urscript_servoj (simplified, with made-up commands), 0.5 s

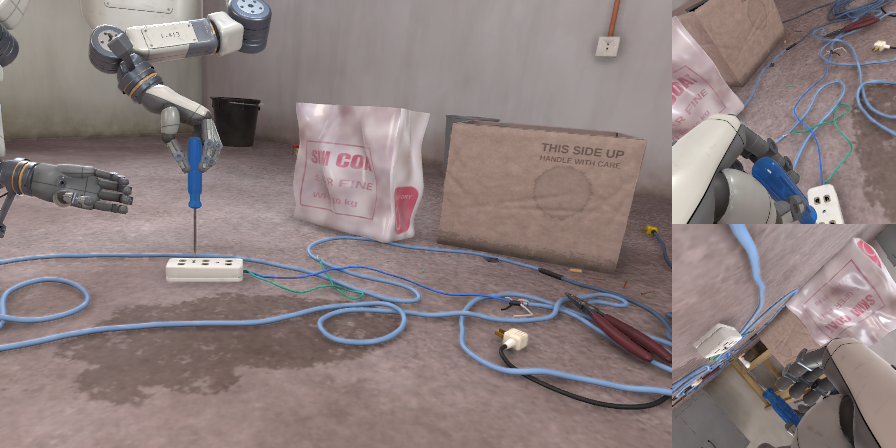R joints 26 20 -79 31 -5 66 -73, 391 -26 122, 74 67 3, -64 72 -28, 50, tips 15 14 124, 21 79 125, 4 79 125, -12 80 122, -27 82 109. L joints 50 11 -86 75 28 -115 167, 427 122 199, 25 13 -96, 15 -98 -10, 11, tips 16 -34 123, 21 -58 126, 6 -61 124, -13 -52 122, -28 -55 109. Torso joints 15. Camera 1246 157 329, -93 25 -26, 24 97 7
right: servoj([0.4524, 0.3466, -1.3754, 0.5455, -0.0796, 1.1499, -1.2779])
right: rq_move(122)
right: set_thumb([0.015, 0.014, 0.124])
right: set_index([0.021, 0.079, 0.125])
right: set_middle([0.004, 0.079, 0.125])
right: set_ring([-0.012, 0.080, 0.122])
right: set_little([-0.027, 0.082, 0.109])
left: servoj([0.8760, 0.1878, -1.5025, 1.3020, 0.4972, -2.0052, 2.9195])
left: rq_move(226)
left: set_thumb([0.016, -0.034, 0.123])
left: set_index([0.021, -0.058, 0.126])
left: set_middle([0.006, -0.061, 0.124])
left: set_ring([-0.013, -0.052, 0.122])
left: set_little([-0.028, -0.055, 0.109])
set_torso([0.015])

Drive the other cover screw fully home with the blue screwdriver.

right: rq_move(123)
right: set_thumb([0.015, 0.014, 0.125])
right: set_middle([0.004, 0.080, 0.125])
left: servoj([0.8744, 0.1782, -1.5056, 1.2823, 0.4913, -1.9919, 2.9139])
left: rq_move(254)
left: set_thumb([0.018, -0.062, 0.111])
left: set_index([0.020, -0.043, 0.120])
left: set_middle([0.005, -0.045, 0.116])
left: set_little([-0.028, -0.056, 0.109])
